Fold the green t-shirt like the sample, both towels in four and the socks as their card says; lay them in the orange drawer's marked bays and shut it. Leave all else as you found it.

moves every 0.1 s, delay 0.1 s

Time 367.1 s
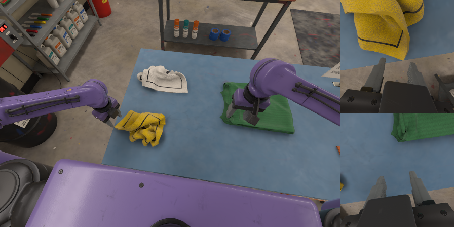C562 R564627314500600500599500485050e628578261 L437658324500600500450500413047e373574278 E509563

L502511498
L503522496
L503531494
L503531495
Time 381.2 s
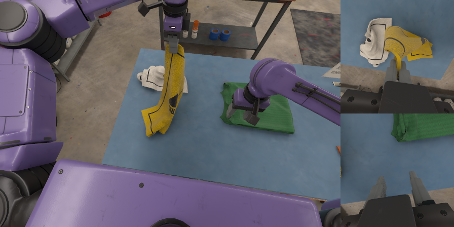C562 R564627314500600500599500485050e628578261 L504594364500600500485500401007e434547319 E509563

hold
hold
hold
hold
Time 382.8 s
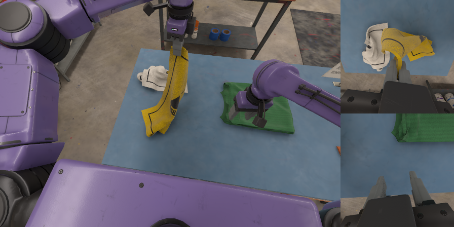C562 R566627313500600500600500500050e629578259 L509594360500600500467500405007e436547320 E509563

R508502496500483500500 L515500488500520500500
R508502496500484500500 L515500487500520499500
R508502496500484500500 L515500487500520499500
R509502496500484500497 L515500487500520500500e509507502
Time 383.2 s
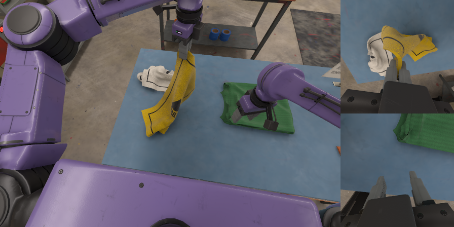C562 R569628312500600500598500520050e631578255 L514594356500600500445500416007e439549320 E509563

R509502496500484500500 L515500488500520500500
R508502495500484500500e503504489 L516501488500520500500
R508502495500484500500 L516500488500520500500
R508502496500483500500 L515500487500520500500
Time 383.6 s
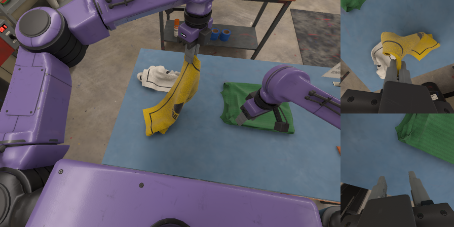C562 R572629310500600500592500539047e632578251 L520594352500600500427500432007e442551321 E509563

R509502496500483500500 L515500487500520500500
R508502496500483500500 L515500487500520500500
R508502496500484499500 L516500488500520500500e514508501
R508502496500484499500 L516500488500519500500
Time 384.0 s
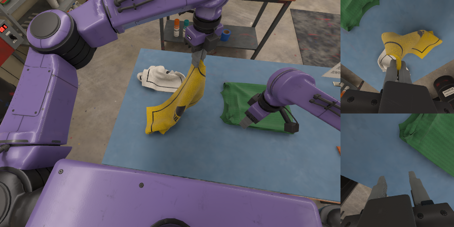C562 R575630309500600500582500557047e633578248 L525595347500600500412500452007e446552321 E509563

R509502496500484500500 L515501488500519500500
R508502496500485500500 L514501488500519500500
R506501497500489500500 L510500491500514500500
hold
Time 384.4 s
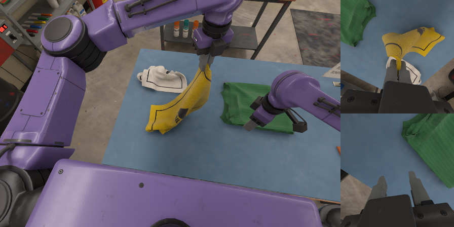C562 R578630307500600500569500572047e634577244 L530595343500600500403500474007e451555321 E509563

hold
hold
hold
hold
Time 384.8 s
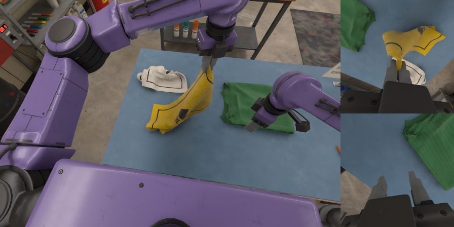C562 R578630307500600500565500576047e634577244 L532595342500600500402500480007e452555321 E509563

hold
hold
hold
hold
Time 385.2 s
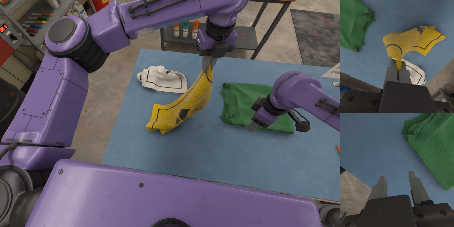C562 R578630307500600500566500576047e634577244 L532595342500600500402500480007e452555321 E509563

hold
hold
hold
hold
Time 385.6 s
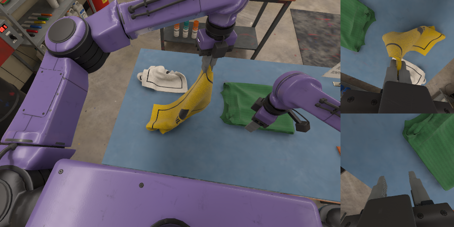C562 R578630307500600500566500575047e634577244 L532595342500600500402500480007e452555321 E509563

hold
hold
hold
hold
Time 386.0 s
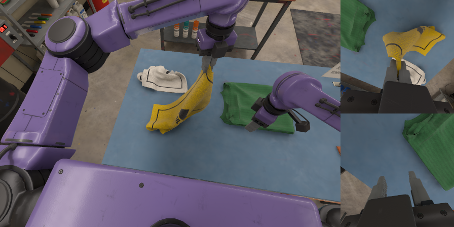C562 R578630307500600500566500575047e634577244 L532595342500600500402500480007e452555321 E509563

hold
hold
L498507498500496500500
L497514495500493500500
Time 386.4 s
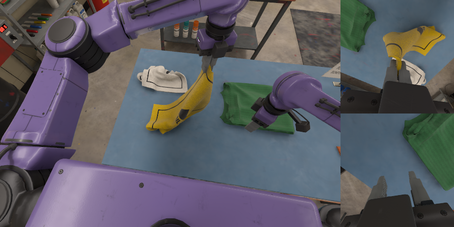C562 R578630307500600500566500575047e634577244 L532595342500600500402500480007e452555321 E509563

L496520494500490500500
L495521494500490500500e492511503
L495521494500489500500
L495520492500489500500
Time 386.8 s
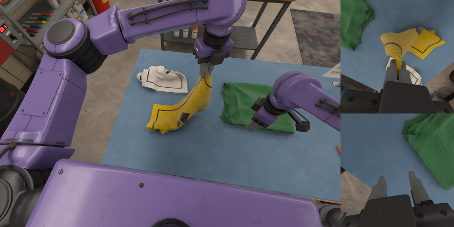C562 R578630307500600500566500575047e634577244 L530601340500600500405500470007e450557322 E509563

L492520489500486500500
L488520486500484500500
L486521483499481500500
L484520482499481500500
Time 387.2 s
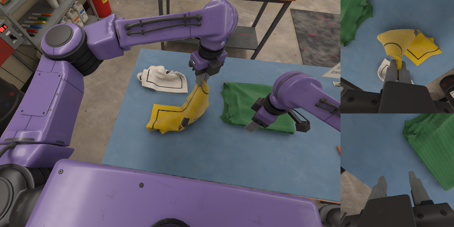C562 R578630307500600500566500575047e634577244 L528608336500600500411500455007e445559322 E509563

L485520481499480500500e483505501
L485520482500480500500e481503500
L485520482500480500500e483504500
L485521482500481500500
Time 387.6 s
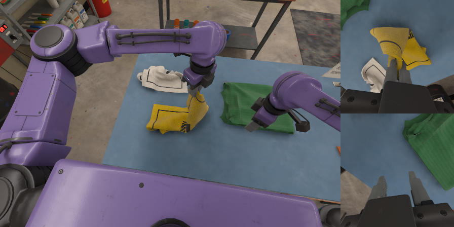C562 R578630307500600500566500575047e634577244 L523615330500600500424500435007e439560323 E509563

L485520482500481500500
L485521482500481500500
L484520482500481500500
L484520482499483500500
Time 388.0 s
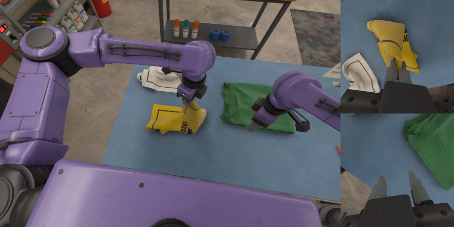C562 R578631307500600500566500575047e634577244 L517623324500600501441501419007e434561322 E509563

L483519483499483500500e486504498
L483519483499484500500e486505498
L483519483500484500500e486505498
L483519483500484500500e487505498
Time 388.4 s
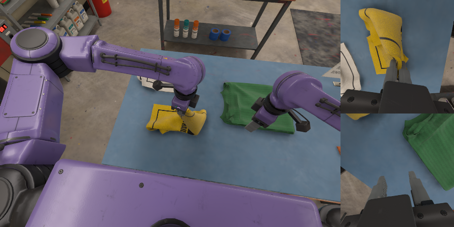C562 R578630307500600500566500575047e634577244 L512629318500600500460500409007e429561322 E509563

L483519483500484500500e487505498
L483519483500484500500e487505498
L483519483500484500500e488505498
Re499503501 L483519483500484500500
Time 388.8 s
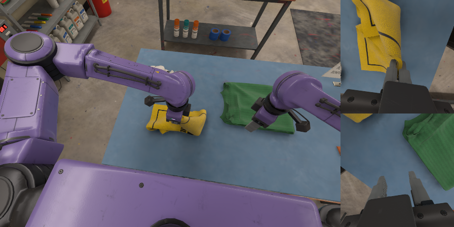C562 R578631307500600500566500575047e634577244 L506636312500600500478500402007e424563321 E509563

L483520483499484500500
L484519484499484501500
L489512489
hold
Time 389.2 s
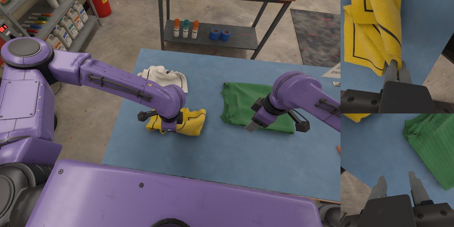C562 R578630307500600500566500575047e634578244 L500643306500600500498500400007e420566320 E509563

L499501498500499500500
hold
hold
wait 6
R487505511500507500500 L498501499500498500500
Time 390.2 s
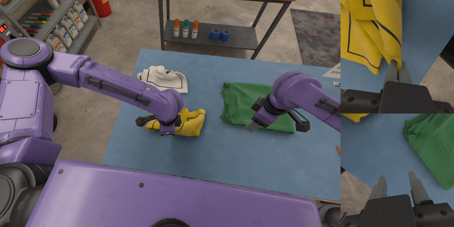C562 R578630307500600500566500575047e634578244 L498645305500600500502500400007e419566320 E509563

R474510522500514500500 L496502497500496500500
R464514531500519500500 L494502496500495500500
R462515534500520500500 L493503497500495500500
R461515534500520500500 L494502497500495500500
